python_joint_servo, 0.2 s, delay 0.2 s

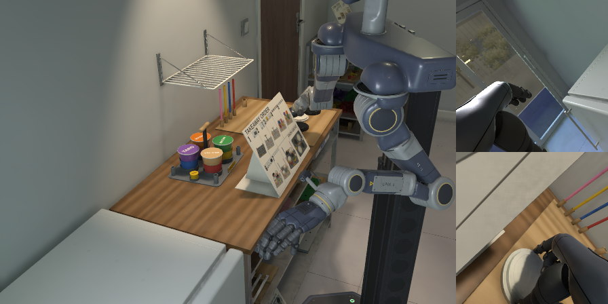R joints 98 47 -4 19 46 -59 -98, 128 -742 20, -1 -9 -100, 93 -35 2, 67, tips 15 -10 124, 15 100 126, 6 44 69, -10 40 61, -21 39 56. L joints -8 -32 36 135 2 -43 17, 359 388 287, 43 25 -87, -75 -43 -50, 96, tips 15 12 123, 21 -106 124, 4 -106 125, -13 -107 122, -28 -104 102. Torso joints 726. Base. Camera 506 1201 1009, -4 -88 -48, -100 8 -5
right.servo_j([1.708, 0.823, -0.062, 0.338, 0.798, -1.029, -1.709])
right.gripper.move(0.067)
right.move_thumb(0.015, -0.010, 0.124)
right.move_index(0.015, 0.100, 0.126)
right.move_middle(0.006, 0.044, 0.069)
right.move_ring(-0.010, 0.040, 0.061)
right.move_little(-0.021, 0.039, 0.056)
left.servo_j([-0.142, -0.555, 0.632, 2.363, 0.042, -0.742, 0.299])
left.gripper.move(0.096)
left.move_thumb(0.015, 0.012, 0.123)
left.move_index(0.021, -0.106, 0.124)
left.move_middle(0.004, -0.106, 0.125)
left.move_ring(-0.013, -0.107, 0.122)
left.move_little(-0.028, -0.104, 0.102)
torso.move(0.726)
base.move(0.000, 0.000, 0.000)

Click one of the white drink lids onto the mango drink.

right.servo_j([1.712, 0.800, -0.069, 0.417, 0.782, -1.070, -1.652])
right.gripper.move(0.051)
right.move_thumb(0.015, 0.000, 0.126)
right.move_index(0.015, 0.093, 0.127)
right.move_middle(0.006, 0.044, 0.066)
right.move_ring(-0.010, 0.041, 0.059)
right.move_little(-0.021, 0.040, 0.054)
left.servo_j([-0.142, -0.555, 0.633, 2.363, 0.043, -0.742, 0.299])
